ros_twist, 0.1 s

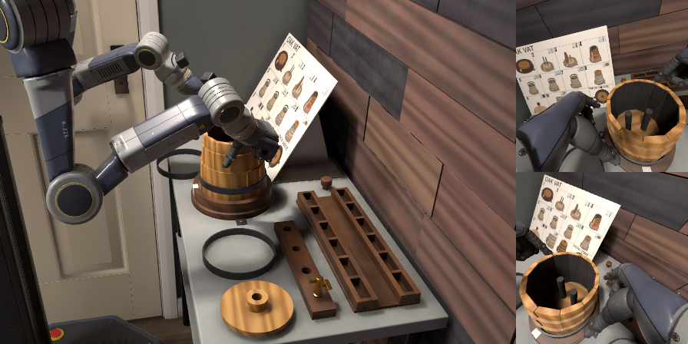R 465 -117 139, -11 37 -92, 95 30 0, 66, tips 14 -8 124, 14 101 125, 6 44 71, -10 40 63, -21 39 56. L 417 35 137, 12 -38 -92, -95 -30 0, 65, tips 15 8 124, 15 -101 125, 6 -43 72, -10 -41 62, -22 -39 57. Base. Camera 236 -1140 703, 21 84 -50, 97 -22 3

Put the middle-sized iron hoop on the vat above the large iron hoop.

right_twist: {linear: {x: 0.000, y: -0.033, z: 0.173}, angular: {x: 0.00, y: 0.00, z: 0.00}}
right_gripper: {position: 0.065}
right_thumb: {thumb_x: -0.002, thumb_y: 0.022, thumb_z: 0.001}
right_index: {index_x: 0.000, index_y: -0.020, index_z: 0.000}
right_middle: {middle_x: 0.000, middle_y: 0.000, middle_z: 0.000}
right_ring: {ring_x: 0.001, ring_y: 0.000, ring_z: 0.014}
right_little: {little_x: 0.001, little_y: -0.005, little_z: 0.015}
left_twist: {linear: {x: -0.008, y: -0.011, z: 0.172}, angular: {x: 0.00, y: -0.01, z: -0.03}}
left_gripper: {position: 0.065}
left_thumb: {thumb_x: 0.000, thumb_y: 0.000, thumb_z: 0.000}
left_index: {index_x: 0.000, index_y: 0.000, index_z: 0.000}
left_middle: {middle_x: 0.000, middle_y: 0.000, middle_z: 0.000}
left_ring: {ring_x: 0.000, ring_y: 0.000, ring_z: 0.000}
left_little: {little_x: 0.008, little_y: -0.001, little_z: 0.011}
cmd_vel: {linear: {x: 0.000, y: 0.000}, angular: {z: 0.00}}
